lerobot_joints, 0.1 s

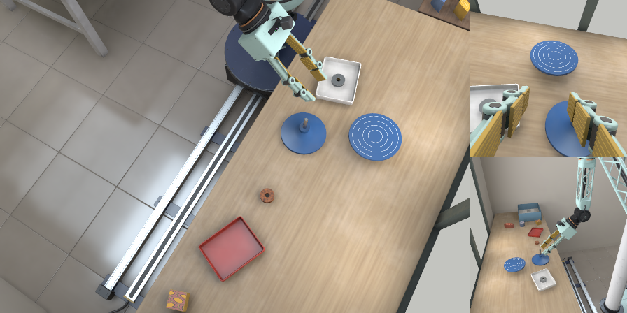R joints -17 40 140 108 46 -2, 506 393 159, 1 72 -69, 100 1 2, 64. Torso joints 165. Camera 1079 569 1139, -27 -24 -93, -51 86 -8
{"j1.pos": -17.4, "j2.pos": 39.9, "j3.pos": 140.2, "j4.pos": 108.1, "j5.pos": 46.4, "j6.pos": -2.0, "grip.pos": 37, "t1.pos": 165.0}

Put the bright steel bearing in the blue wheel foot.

{"j1.pos": -18.2, "j2.pos": 40.2, "j3.pos": 142.3, "j4.pos": 102.2, "j5.pos": 46.8, "j6.pos": -3.9, "grip.pos": 37, "t1.pos": 165.0}
